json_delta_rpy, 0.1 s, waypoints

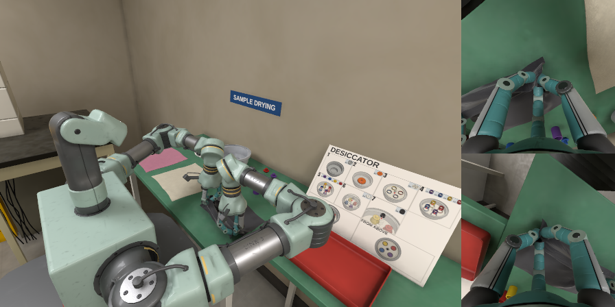R 393 -63 35, -1 -14 -99, 0 99 -14, 4, tips 0 -1 147, 11 8 142, -11 9 148. L 422 133 40, 0 14 -99, 0 99 14, 4, tips 0 4 148, 11 -7 148, -11 -6 147. Base. Camera -9 -484 616, 60 67 -44, 76 -65 3

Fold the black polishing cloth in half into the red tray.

{"right": {"position": {"x": 7.4, "y": 0.0, "z": -8.7}, "rotation": {"roll": 0.6, "pitch": -0.3, "yaw": 0.1}, "thumb": {"thumb_x": 0.0, "thumb_y": 13.2, "thumb_z": -7.7}, "index": {"index_x": -1.6, "index_y": -1.6, "index_z": -1.0}, "middle": {"middle_x": 17.6, "middle_y": -12.5, "middle_z": -10.3}}, "left": {"position": {"x": 13.2, "y": 0.3, "z": -12.7}, "rotation": {"roll": -0.4, "pitch": 0.2, "yaw": -0.4}, "grip": 0.00, "thumb": {"thumb_x": 0.0, "thumb_y": -15.2, "thumb_z": -8.3}, "index": {"index_x": -16.1, "index_y": 9.2, "index_z": -9.6}, "middle": {"middle_x": 16.0, "middle_y": 8.7, "middle_z": -9.2}}, "base": {"forward": 0.0, "left": -0.1, "turn_left": 0.0}}
